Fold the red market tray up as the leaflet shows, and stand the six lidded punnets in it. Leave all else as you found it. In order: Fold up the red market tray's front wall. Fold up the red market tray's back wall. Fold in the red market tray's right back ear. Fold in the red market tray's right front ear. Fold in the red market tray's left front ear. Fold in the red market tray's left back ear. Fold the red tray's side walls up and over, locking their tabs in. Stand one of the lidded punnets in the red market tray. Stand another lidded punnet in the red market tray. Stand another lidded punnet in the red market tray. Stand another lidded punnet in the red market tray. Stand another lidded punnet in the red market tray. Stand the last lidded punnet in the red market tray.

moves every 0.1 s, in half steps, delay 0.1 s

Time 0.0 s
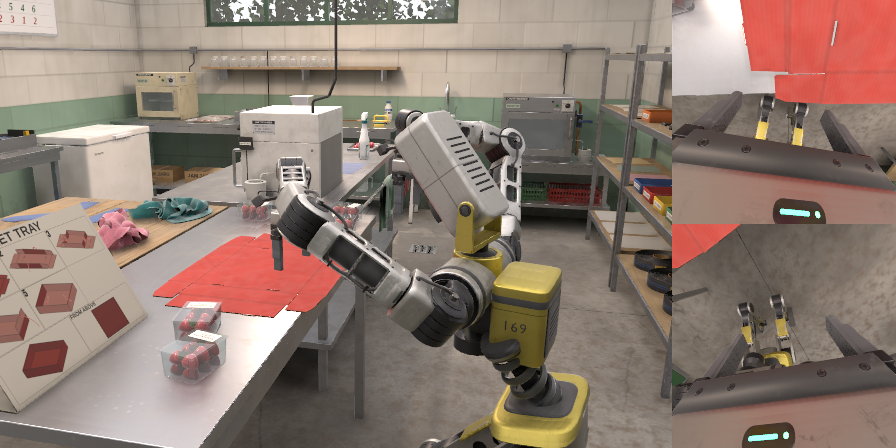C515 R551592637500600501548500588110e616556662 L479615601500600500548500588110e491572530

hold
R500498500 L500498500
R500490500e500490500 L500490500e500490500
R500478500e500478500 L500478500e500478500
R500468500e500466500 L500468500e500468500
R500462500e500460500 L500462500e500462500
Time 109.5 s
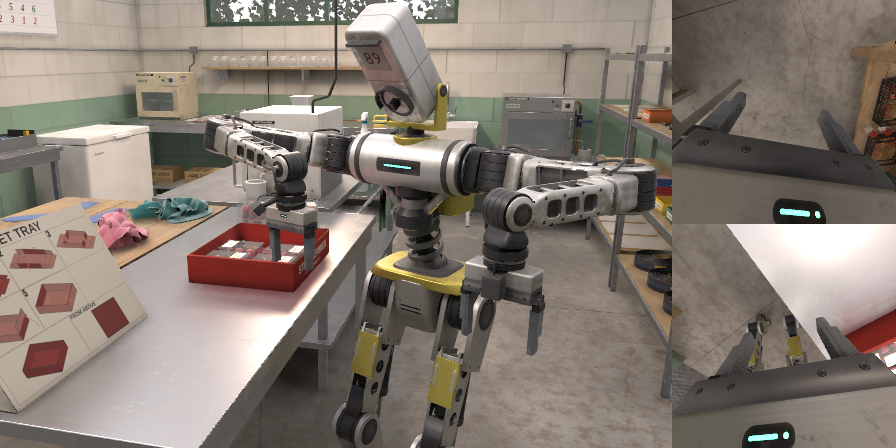C515 R482609577500600501419500559086e435545630 L575609482500600500580500440101e636553520

L498500500 B493500568
B494500564
B494500559
B494499554
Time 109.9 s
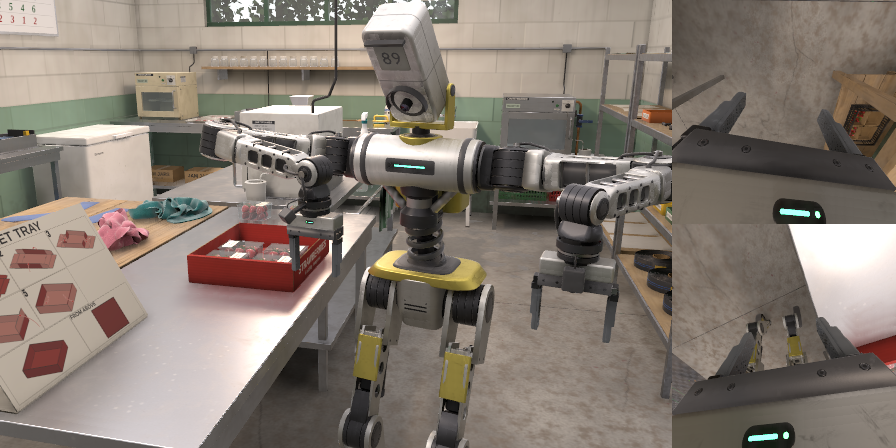C515 R497609564500600501408500538086e440545603 L609609492500600500591500460101e661553546

R498500500 B495500548
B496500543
B496500537
L498500498 B497500531
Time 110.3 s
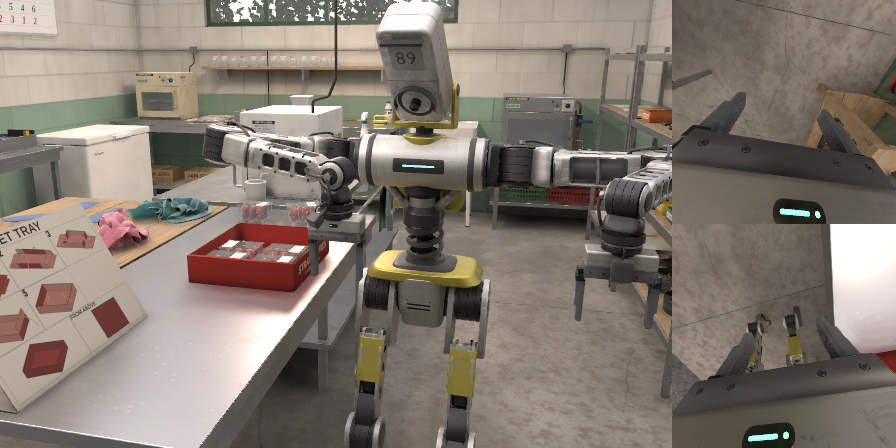C515 R506609558500600500404500526086e444545592 L626609501500600500596500471101e670553559

B498500524
B498500517
R498500500 L498500498 B499500510
L498500500 B499500504
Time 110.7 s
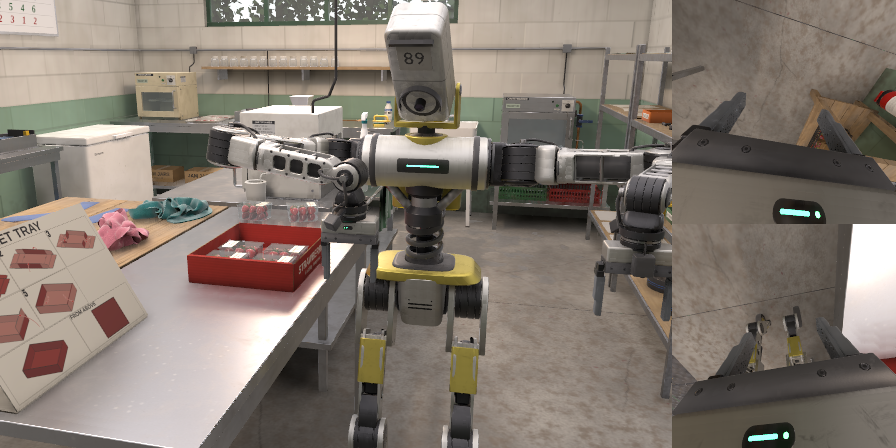C515 R512609555500600500402500519086e447545584 L636609508500600500598500479101e675553568

B496500499
B489500496
B480500492
B472500489
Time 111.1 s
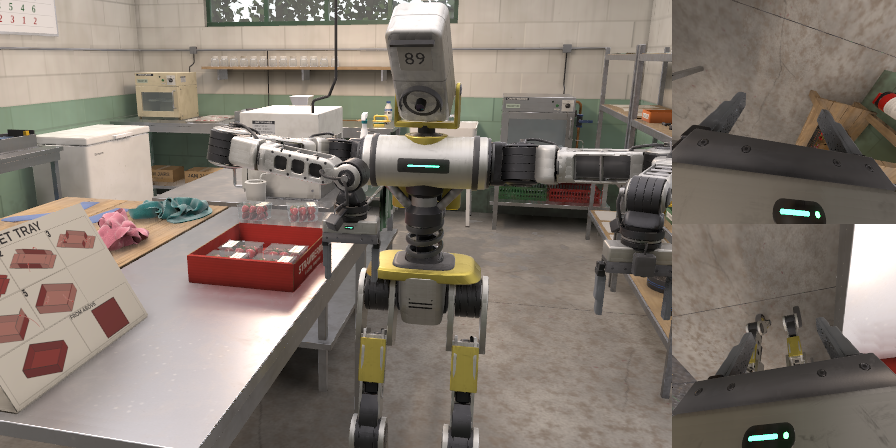C515 R512609558500600501402500519086e448545589 L636610510500600500598500479101e676553572

B465500486
B458501483
B451501480
B446501478
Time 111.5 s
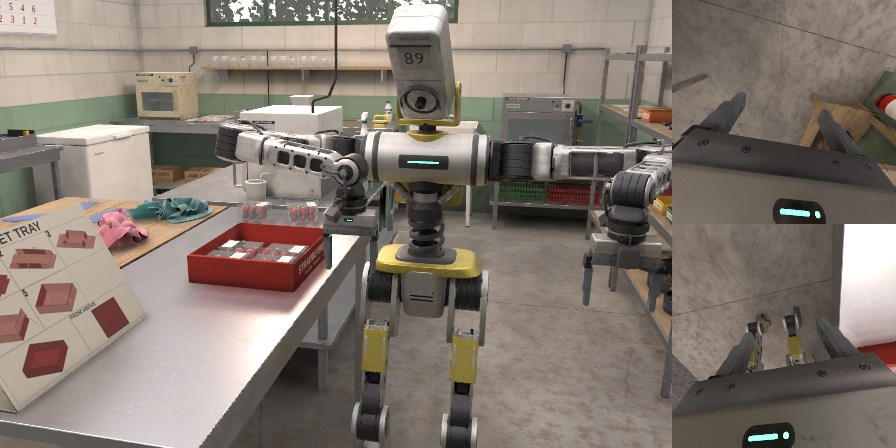C515 R513609573500600501403500523086e449545605 L635609521500600500597500475101e676553580

B441501476
B437501475
R500500502 L500500500 B433502473
B431502472
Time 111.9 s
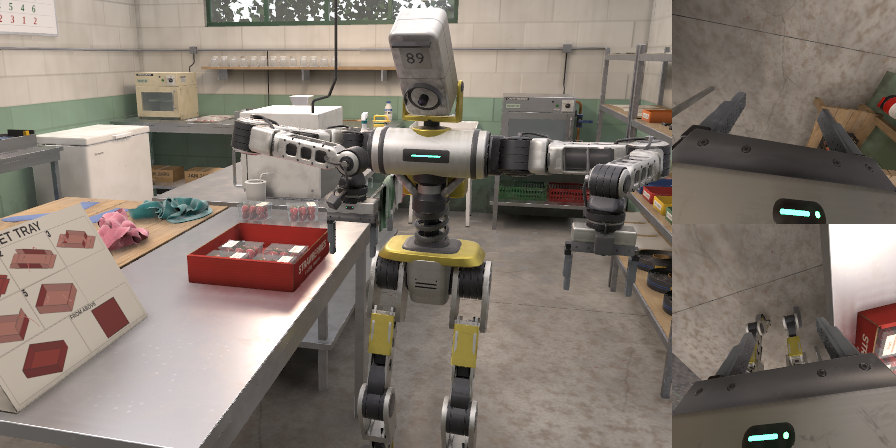C515 R515609605500600500405500531086e455545647 L632609543500600500595500467101e679553601

B429502471
L500500500 B428502471
B429502471
B431502472
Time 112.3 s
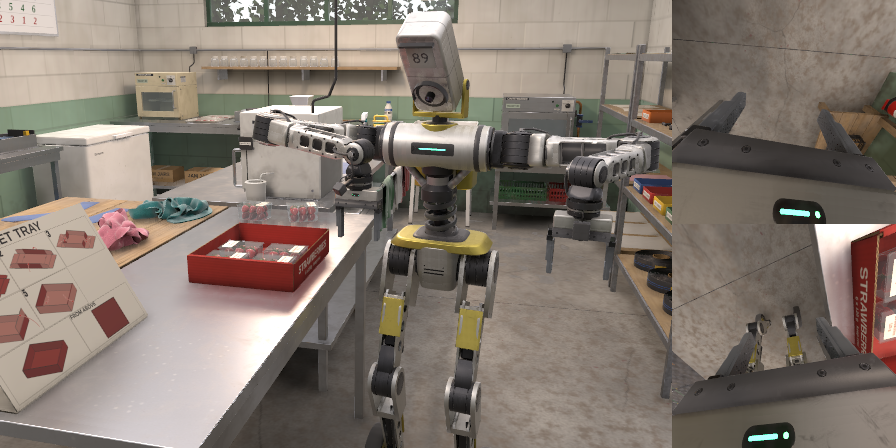C515 R520609635500600500407500538086e462545677 L632609564500600500592500460101e682553616

B433502473
B435501474
B439501475
B445501477
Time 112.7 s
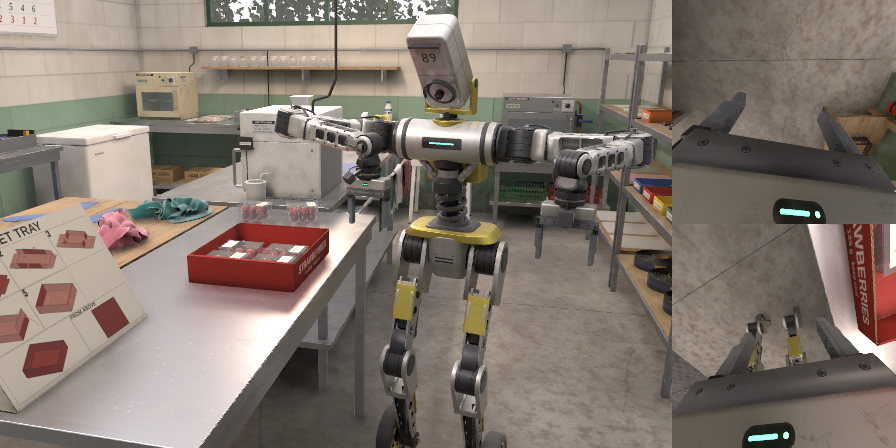C515 R528609671500600500411500546086e476545721 L634609590500600500588500452101e689553638

B450501480
B456501483
R500500498 L502500500 B463501485
B471500488
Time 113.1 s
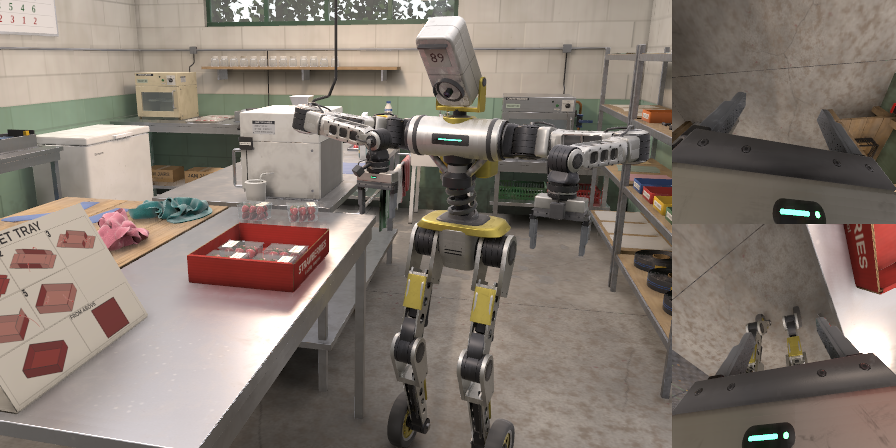C515 R535609691500600500414500551086e484545740 L636609604500600500585500447101e693553648

B478500491
B486500494
hold
hold
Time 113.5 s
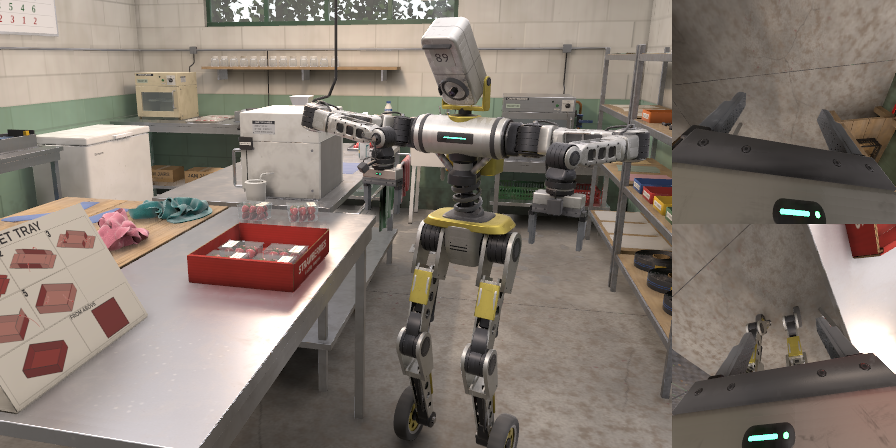C515 R539609702500600500415500553086e489545752 L637609612500600500583500445101e696553654

hold
hold
hold
hold
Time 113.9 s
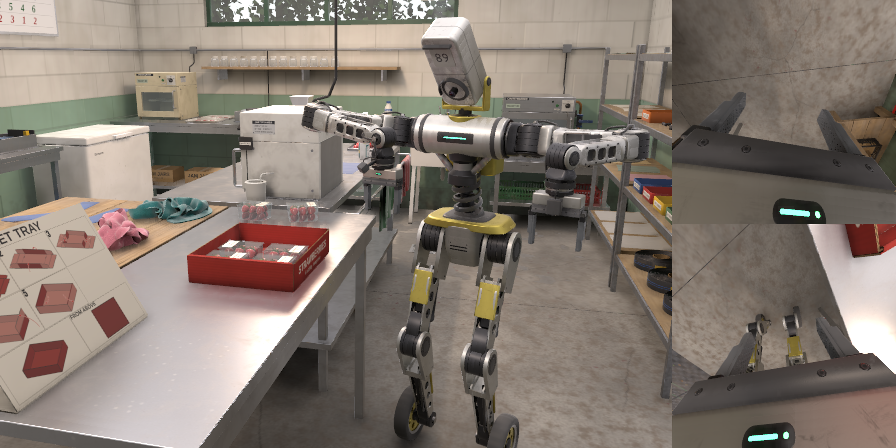C515 R539609701500600500415500553086e489545752 L637609612500600500583500445101e696553654

hold
R463500538500512500503
R426500575500524500506
R411500594500530500500
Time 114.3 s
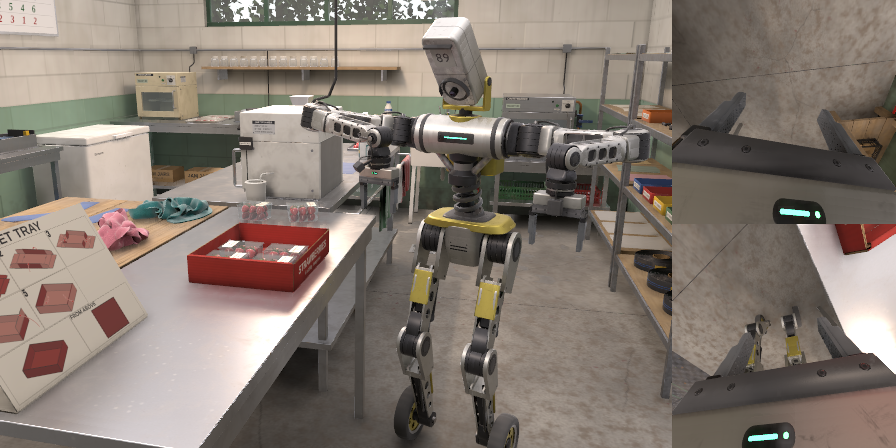C515 R534609706500600500419500558092e488545756 L637610612500600500583500445101e696553654

R415500593500530500503
R414500589500530500500
R412498590500530502503
R412498592502530502500
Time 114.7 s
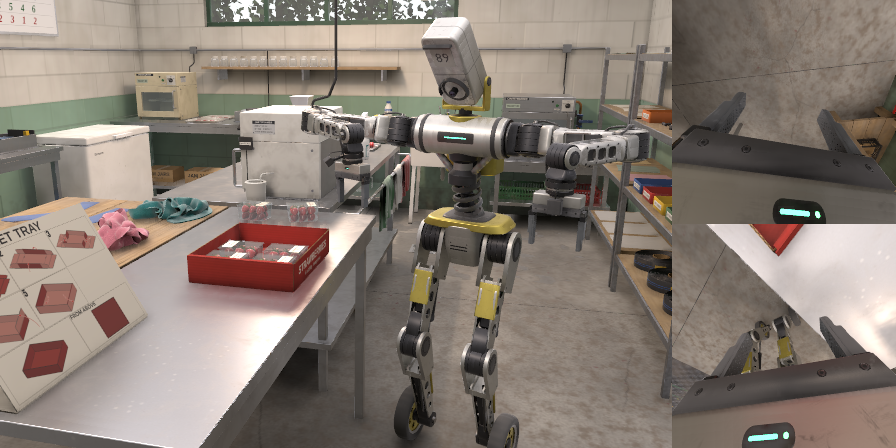C515 R515609726501600500434501575098e486551789 L637609612500600500583500445101e696553654

R412500592502530500503
R412500590500530500500
R412500592500530502503e562538590
R410500592502528502500e557538574
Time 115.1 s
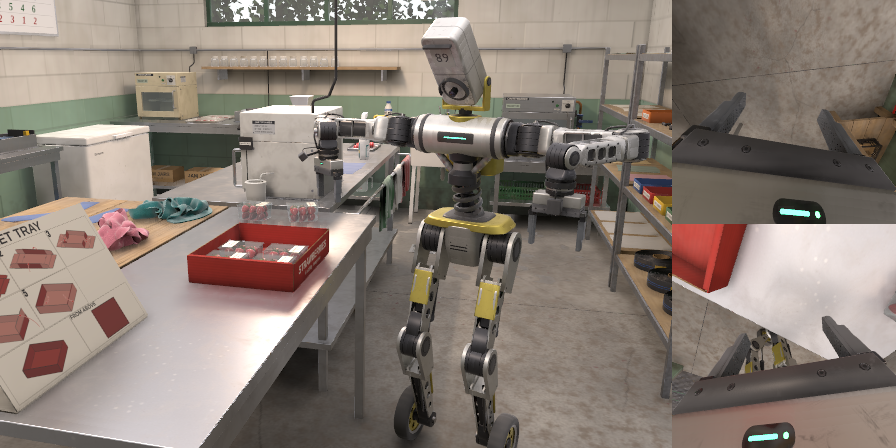C515 R496609746501600500452501588104e496559815 L637609612500600500583500445101e696553654

R412500592502528500500
R412500592502530502500
R412500592500530502500
R410498590500530502500
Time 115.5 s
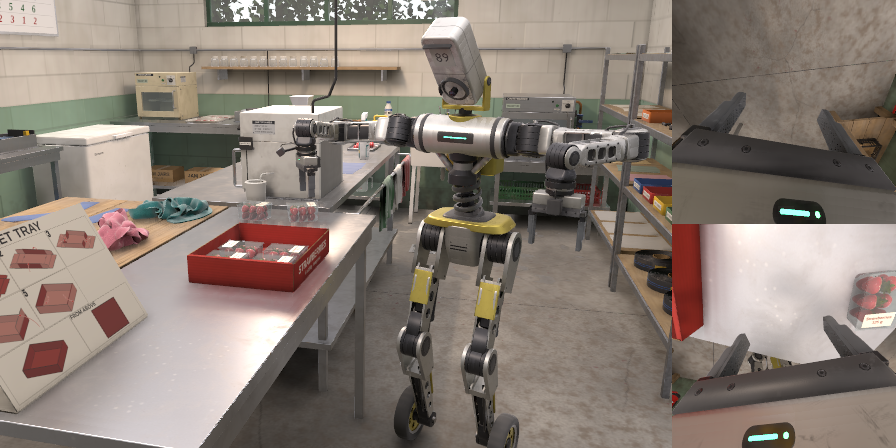C515 R476609768501600500475500597104e509566830 L637609612500600500583500445101e696553654

R410498590502530502500e514510510
R410500592502530502500e509508507
R410500590500530502500e500500500
R410498590500530502500e489494492
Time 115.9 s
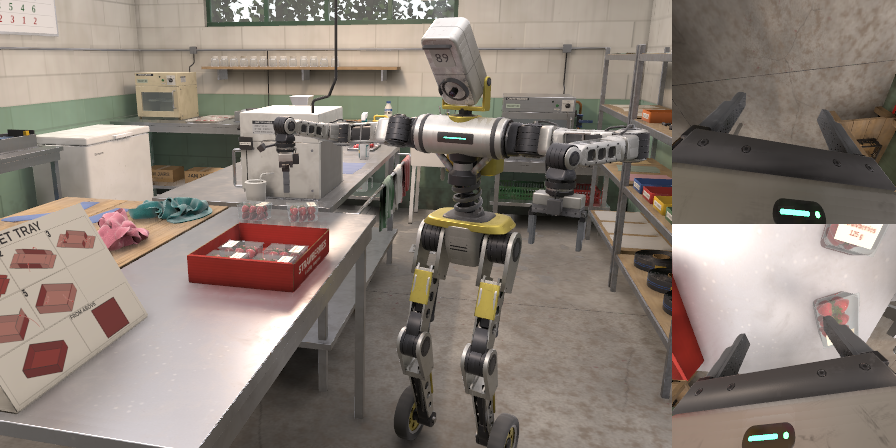C515 R457609788501600500497500600104e512568832 L637609612500600500583500445101e696553654

R410498590500530502500e480490485
R410498590502530502500e470486476
R410500590502528502500
R417506581500526502500
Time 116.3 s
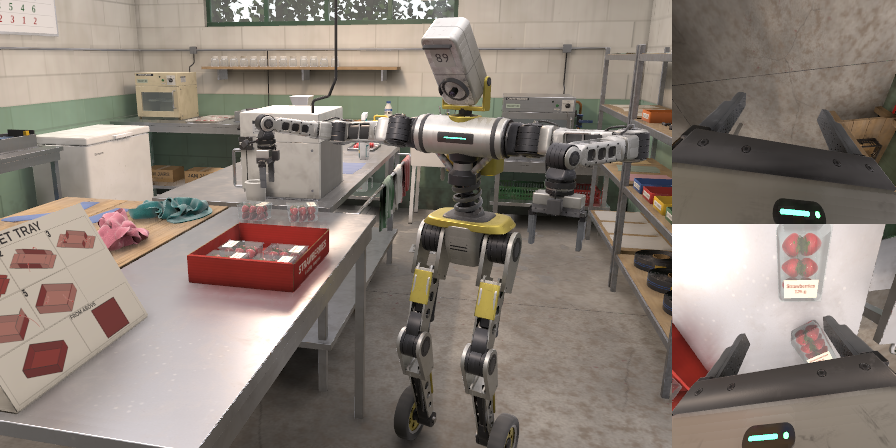C515 R441609805501600500517500599104e508566829 L637609612500600500583500445101e696553654

R426514572500524502500
R447534550502518502500
R470556527
R485548510
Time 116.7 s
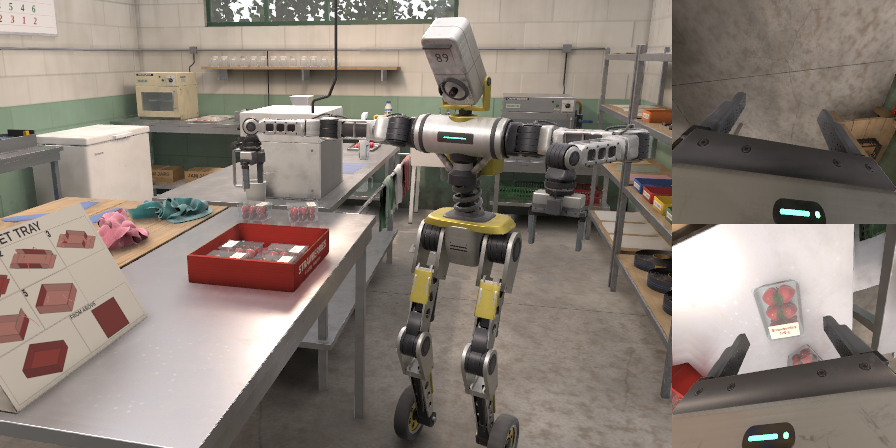C515 R428615818501600500532500595104e500561820 L637609612500600500583500445101e696553654

R494526503500502502500
R498508498500502502500
hold
hold
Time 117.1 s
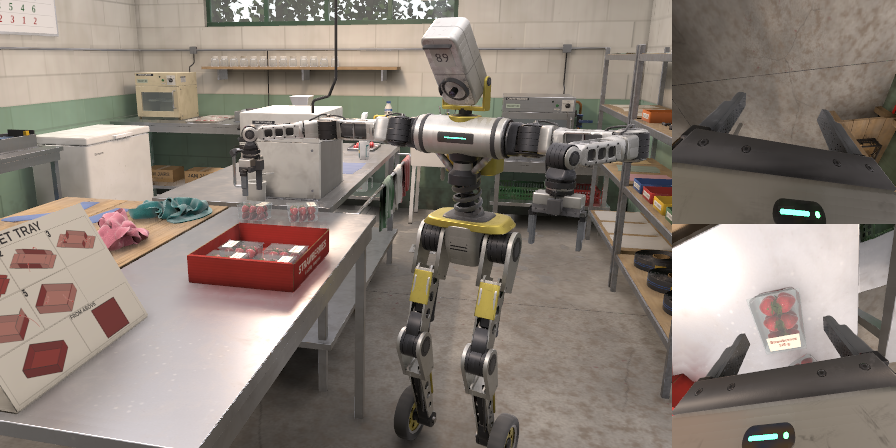C515 R427620819500600500532500595104e498561819 L637609612500600500583500445101e696553654

hold
hold
hold
R500500498
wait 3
R508528489500502500500
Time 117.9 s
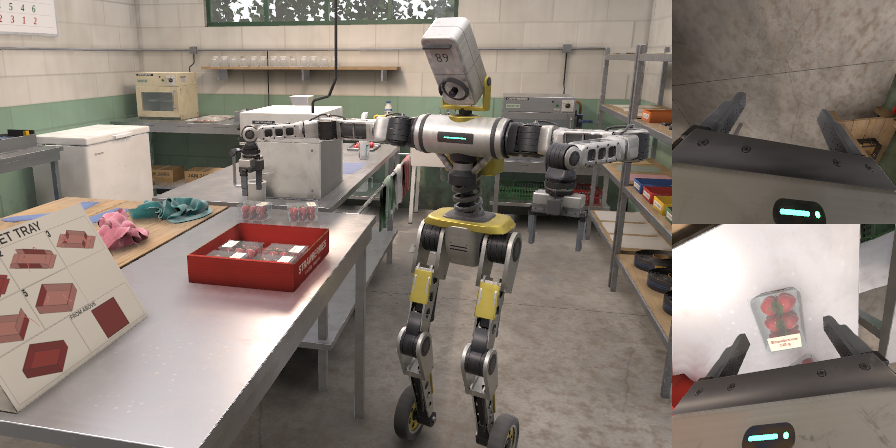C515 R427620819500600500532500595104e499561819 L637609612500600500583500445101e696553654

R515556478500506500496
R512566484
R503558495
R500534500
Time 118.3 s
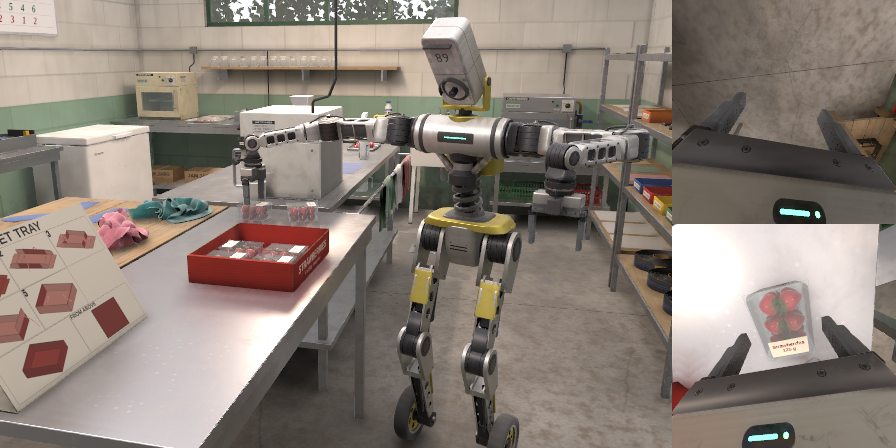C515 R429631816500600500535500594100e499562819 L637609612500600500583500445101e696553654

hold
hold
R500500500500500500483
R500502500
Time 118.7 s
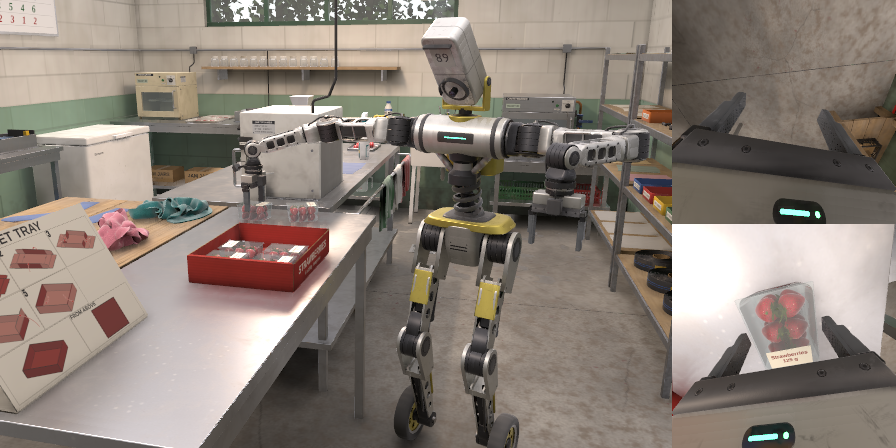C515 R429634816500600500535500594100e498562819 L637609612500600500583500445101e696553654

R500502500
hold
hold
R500500500500500500496
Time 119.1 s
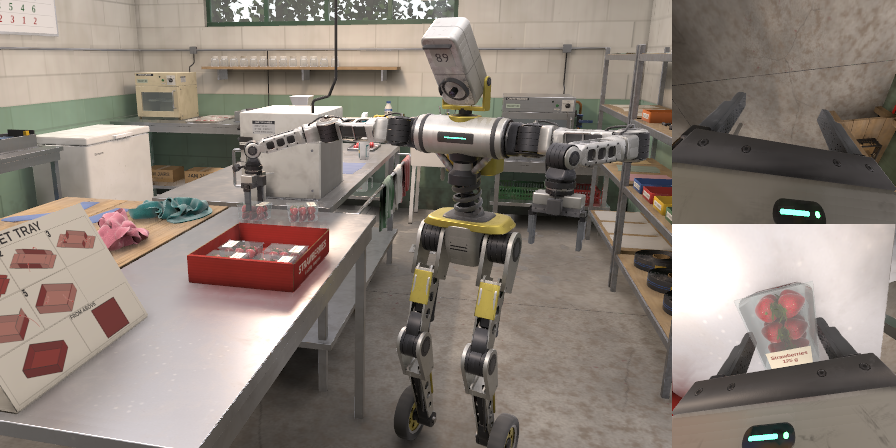C515 R429634816500600500535500594083e498562819 L637609612500600500583500445101e696553654

R500502500
hold
hold
R500462500
R500422500
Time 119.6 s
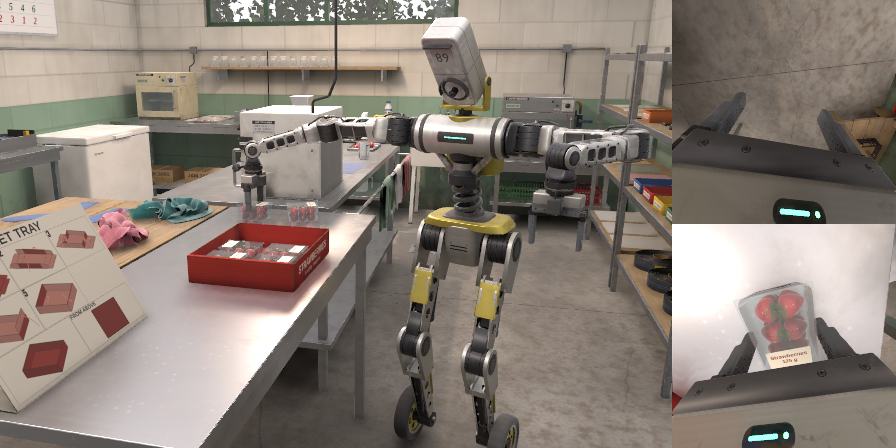C515 R429635816500600500535500594081e498562819 L637609612500600500583500445101e696553654

R502400500
R501402496e507504505
R502412473
R506426445500498500500
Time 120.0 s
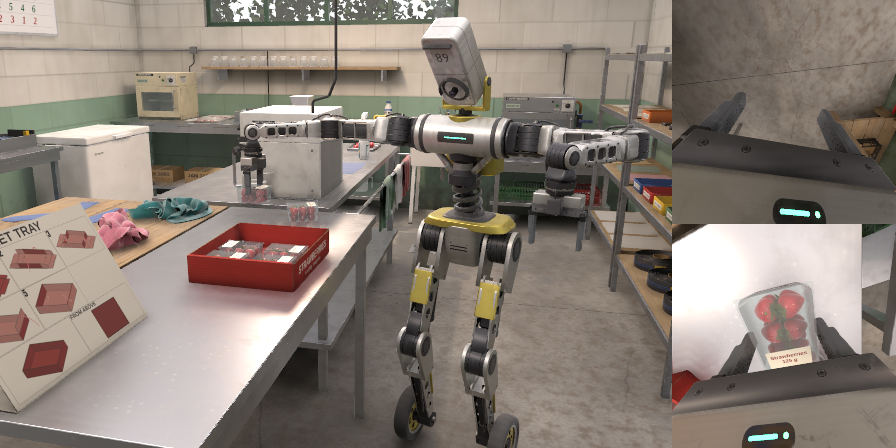C515 R429616816500600500535500594081e501562822 L637609612500600500583500445101e696553654

R511456411500496500500
R514484389500496500500
R517500378500496498500
R518502376500496498500
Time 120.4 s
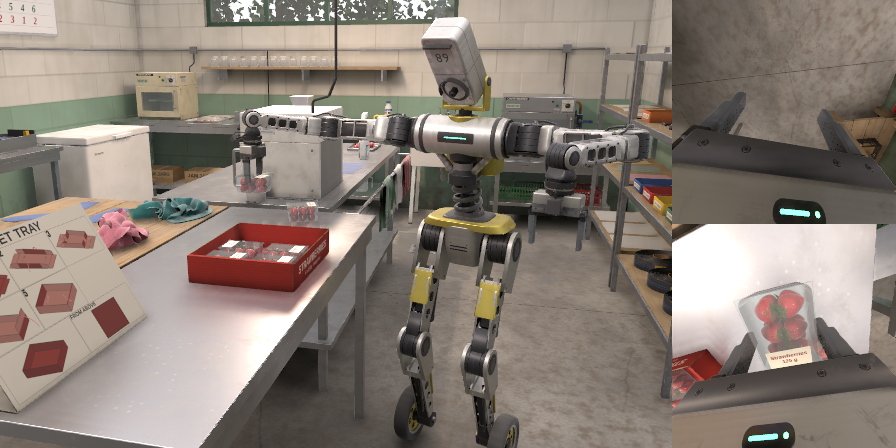C515 R431606795500600501533499595081e498560818 L637609612500600500583500445101e696553654

R518500376500496500500
R517500378498496500500
R517500378498496500500
R517498378500496500500
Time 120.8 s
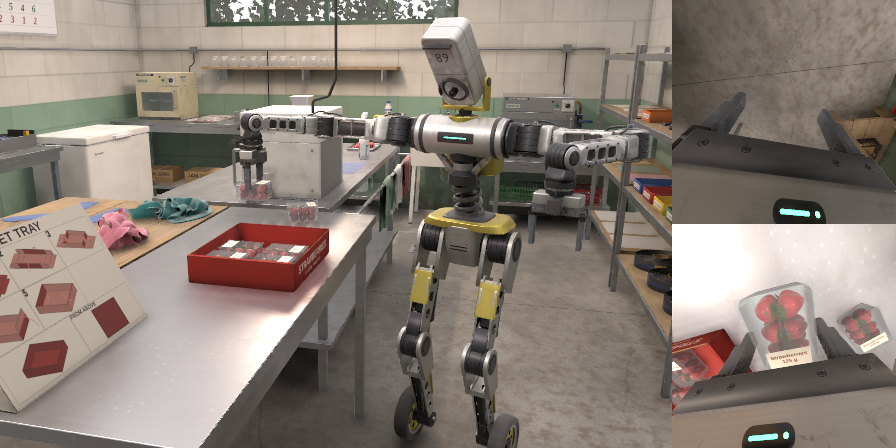C515 R435606769500600500530500595081e492557809 L637609612500600500583500445101e696553654

R517498378500496500500
R517498378498496500500e473478425
R517500378498496500500
R517498378500496500500
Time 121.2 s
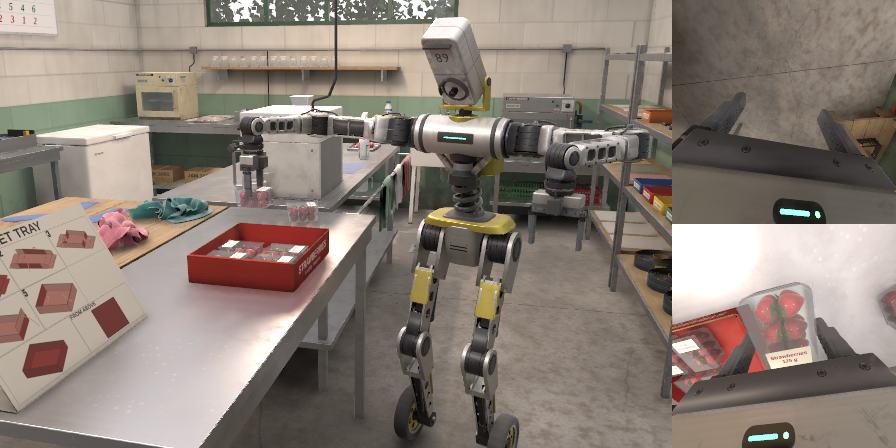C515 R439606742500600500527500596081e487553793 L637609612500600500583500445101e696553654

R517500378500496498500
R515502381498496500500
R514516399498496500500
R511528422500496500500
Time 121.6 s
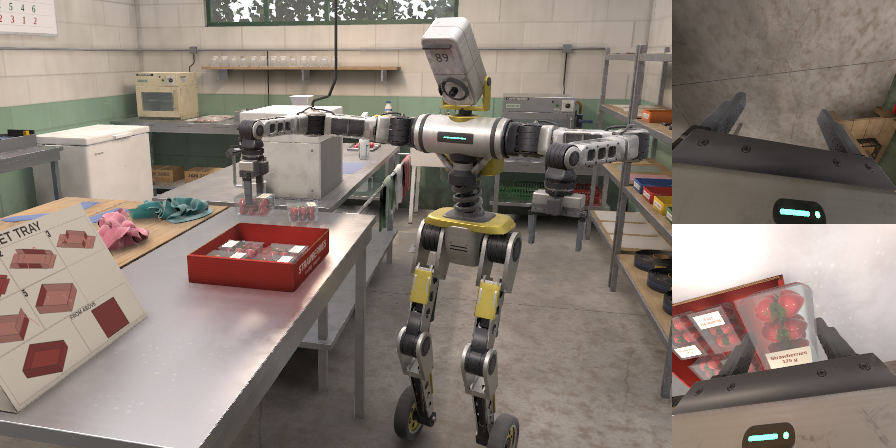C515 R442606719500600500525500597081e484552777 L637609612500600500583500445101e696553654

R506526457
R502516486
hold
hold
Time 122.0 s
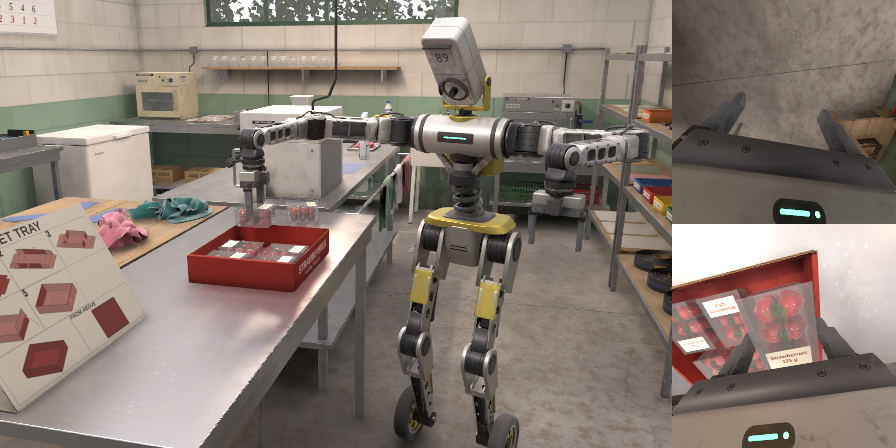C515 R443612708500600501523499597081e485554767 L637609612500600500583500445101e696553654

hold
hold
R493520491498502500500e502498488
R486542484e502512469
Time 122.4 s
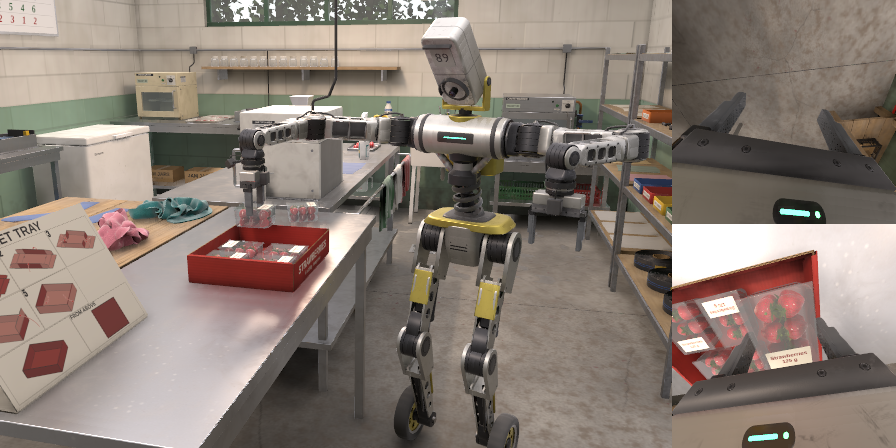C515 R443612708500600500523500597081e485554767 L637609612500600500583500445101e696553654

R490556487500502502500e500524476
R497564494e500528488
R500564500e501526494
R500560500e501526490
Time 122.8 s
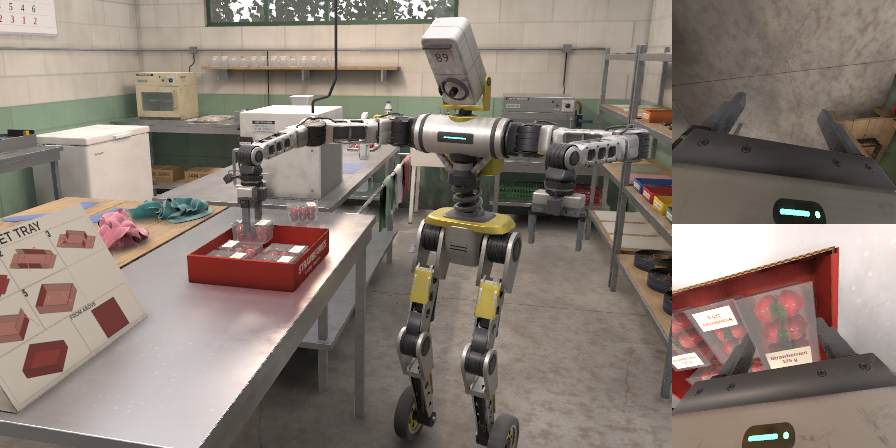C515 R441625706500600500524500597081e485558763 L637609612500600500583500445101e696553654

R500546500e501522492
R500530500e501514494
R500514502
R500506500500500500505
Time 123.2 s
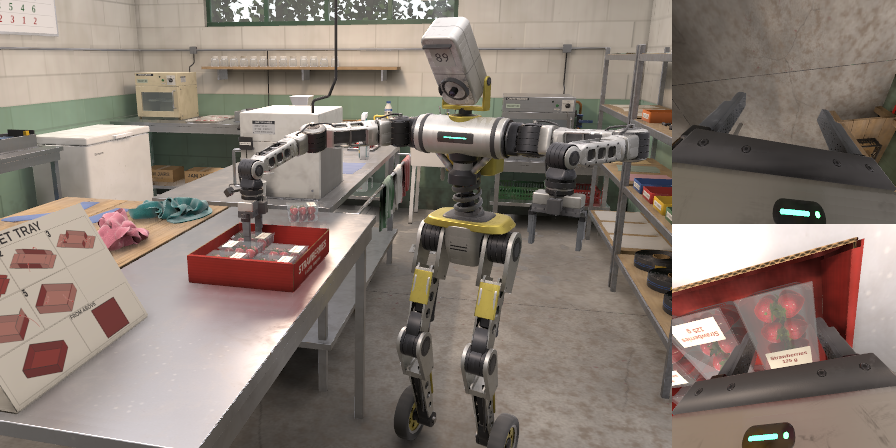C515 R441634706500600500524500597081e486562761 L637609612500600500583500445101e696553654

hold
hold
R500500500
hold
hold
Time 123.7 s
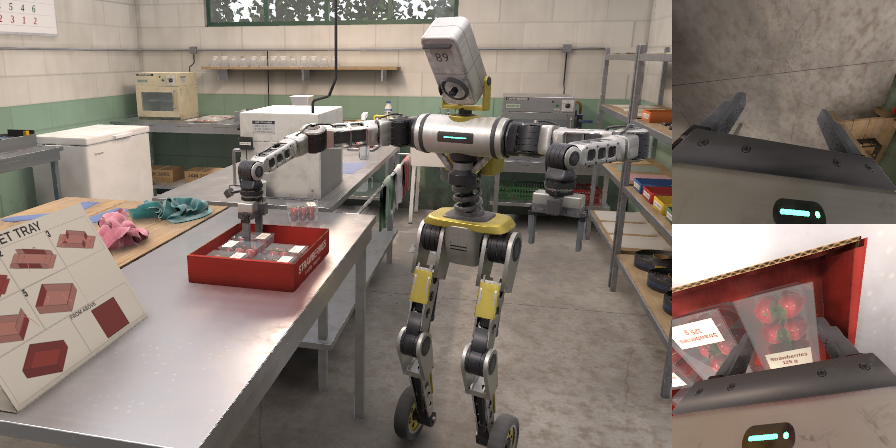C515 R441634706500600500524500597086e486563761 L637609612500600500583500445101e696553654

hold
R500458500
R500416500
R501396504
R504404516500498500505
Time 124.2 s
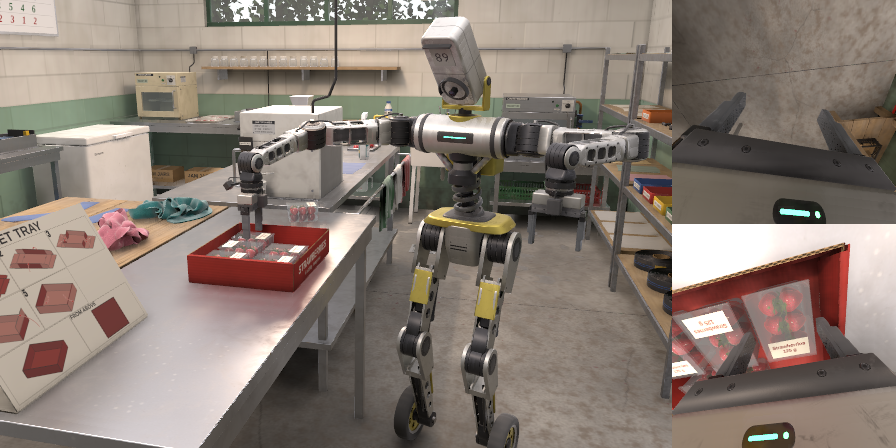C515 R441625706500600500525500597086e485559762 L637609612500600500583500445101e696553654

R516430552500494498500e493466566
R525460589500488498504e497476606
R531484615500486500500e504498627
R534496622500484500504e517512633
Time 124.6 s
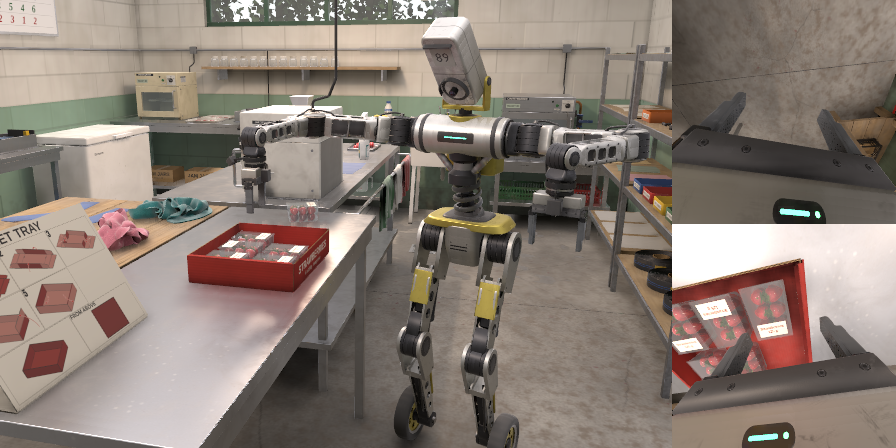C515 R445609720500600499519501598095e485552784 L637609612500600500583500445101e696553654

R536500624502484500500
R536502624502484498503
R536502622502486498500
R534502622500486500500
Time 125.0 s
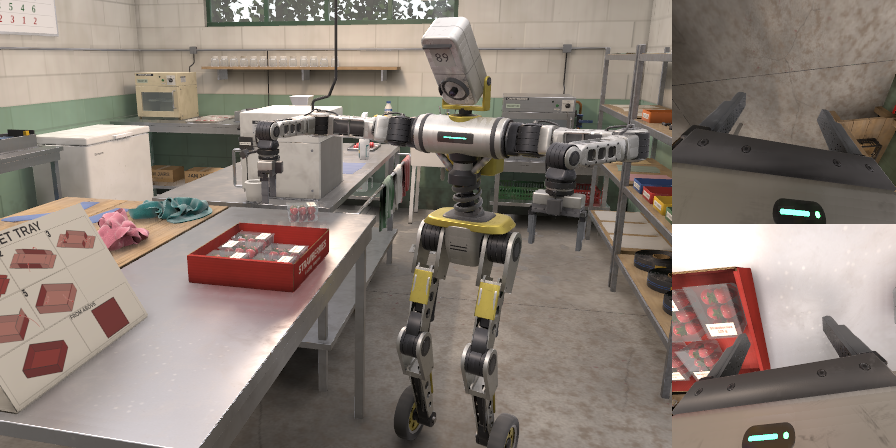C515 R452609743499600500508500600102e490556804 L637609612500600500583500445101e696553654

R534502624500484500500
R534502624502484498500e571538587
R534502622502484498500
R536502622500484500503
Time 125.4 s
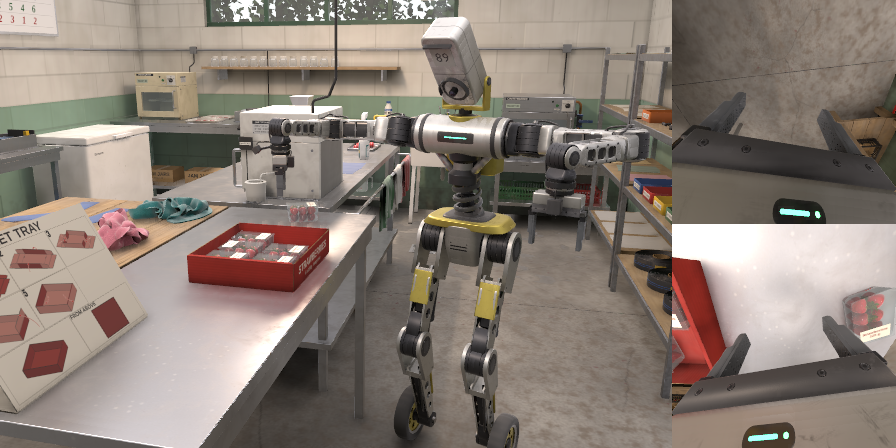C515 R460609772500600500496500600102e508565829 L637609612500600500583500445101e696553654

R536502622500484500500e588514566
R534502620502486500500e587500556
R531508617502486500500e586484548
R529518605502488500500e576482537
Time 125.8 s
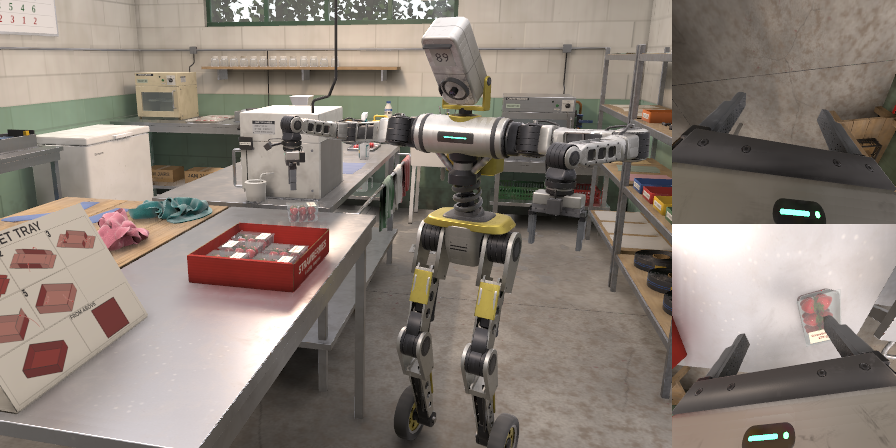C515 R467609795499600499486501599105e523567840 L637609612500600500583500445101e696553654

R520542570502492500500e554498522
R509558533500496500500
R501546510
R500524502
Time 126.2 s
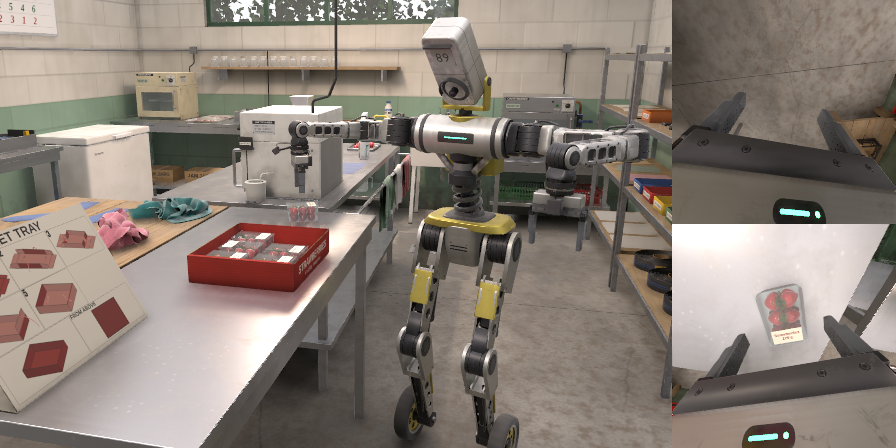C515 R471617811499600500479500598105e535566845 L637609612500600500583500445101e696553654

hold
hold
hold
R510530497500502500500
